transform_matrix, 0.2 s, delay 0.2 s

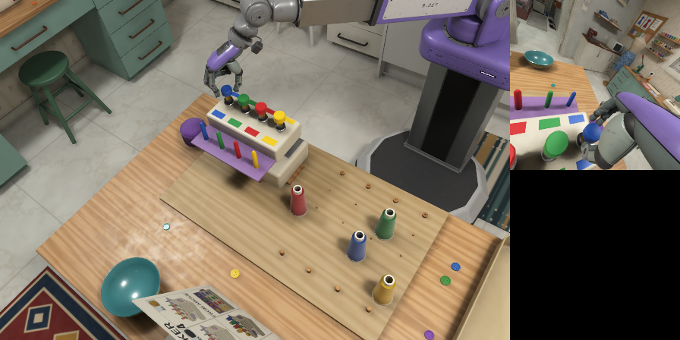R 712 -406 258, 9 10 -99, 77 -64 0, 38, tips 15 21 122, 24 74 123, 6 74 123, -9 31 78, -18 32 70. Base. Camera 1230 266 1037, -37 -45 -81, -65 75 -11
matrix: 0.636 0.767 0.091 0.712 0.760 -0.642 0.104 -0.406 0.138 0.003 -0.990 0.258; gripper: 0.038; thumb: 0.015 0.021 0.122; index: 0.024 0.074 0.123; middle: 0.006 0.074 0.123; ring: -0.009 0.031 0.078; little: -0.018 0.032 0.070
base: 0.000 0.000 0.000

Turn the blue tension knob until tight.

matrix: -0.210 0.978 -0.006 0.712 0.977 0.210 0.036 -0.405 0.036 0.002 -0.999 0.258; gripper: 0.036; thumb: 0.015 0.024 0.122; index: 0.024 0.073 0.123; middle: 0.006 0.072 0.123; ring: -0.009 0.031 0.077; little: -0.018 0.032 0.071
